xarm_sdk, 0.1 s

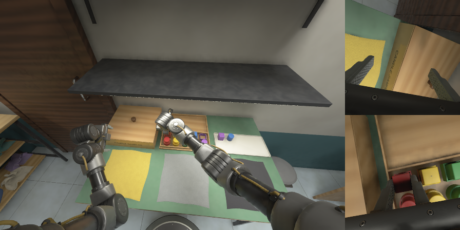R 637 32 852, 41 -4 -91, -8 -100 0, 32. L 540 355 902, 48 0 -88, 88 0 48, 110. Base. Head 0 46. Camera 131 0 1515, 70 0 -72, 0 -100 0
right.set_servo_cartesian([637.5, 32.1, 851.8, 179.8, -24.1, -4.6])
right.set_gripper_position(249)
left.set_servo_cartesian([540.0, 355.3, 902.1, 151.5, -0.1, 89.8])
left.set_gripper_position(850)
base.move(0.0, 0.0, 0.0)
head.move(0.0, 45.9)

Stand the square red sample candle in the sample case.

right.set_servo_cartesian([637.6, 31.2, 843.6, 179.8, -24.1, -4.6])
right.set_gripper_position(212)
left.set_servo_cartesian([540.0, 355.2, 902.2, 151.5, -0.1, 89.8])
base.move(0.1, 0.0, 0.0)
